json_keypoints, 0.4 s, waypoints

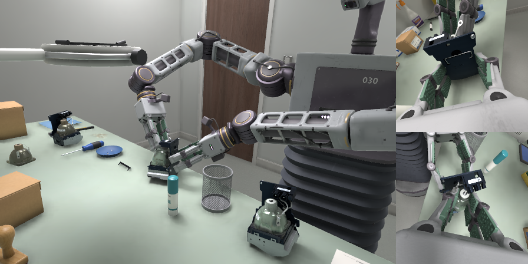R 410 -479 105, 24 57 -78, 96 -23 13, 24. L 399 -404 66, 35 -78 -52, -93 -34 -11, 65. Camera 982 40 397, -79 -52 -31, -56 83 3
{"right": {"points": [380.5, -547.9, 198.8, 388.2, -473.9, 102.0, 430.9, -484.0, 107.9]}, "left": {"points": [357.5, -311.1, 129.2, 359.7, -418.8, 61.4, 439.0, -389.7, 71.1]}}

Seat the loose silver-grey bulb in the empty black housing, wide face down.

{"right": {"points": [379.6, -545.3, 196.5, 398.8, -473.8, 101.5, 418.1, -478.3, 104.1]}, "left": {"points": [357.5, -312.0, 129.2, 364.2, -417.8, 61.6, 434.4, -392.2, 70.2]}}
